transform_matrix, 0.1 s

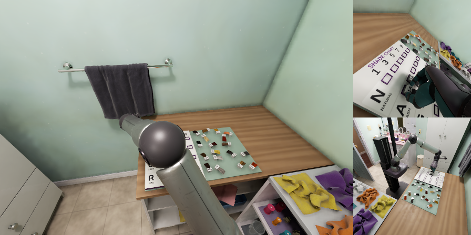R 528 210 54, 0 0 -100, 9 -100 0, 9, tips 15 30 124, 16 63 125, 6 45 63, -10 43 56, -22 42 51. Base. Camera 29 149 639, 79 -6 -61, -7 -100 0
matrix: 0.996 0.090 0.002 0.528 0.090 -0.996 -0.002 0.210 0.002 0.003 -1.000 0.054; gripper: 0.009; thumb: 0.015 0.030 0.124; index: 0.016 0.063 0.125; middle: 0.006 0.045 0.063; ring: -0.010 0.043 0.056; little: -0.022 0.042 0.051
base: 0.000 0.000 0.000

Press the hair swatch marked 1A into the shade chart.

matrix: 0.996 0.090 0.002 0.528 0.090 -0.996 -0.002 0.209 0.002 0.003 -1.000 0.054; gripper: 0.000; thumb: 0.016 0.043 0.120; index: 0.018 0.050 0.120; little: -0.021 0.042 0.051
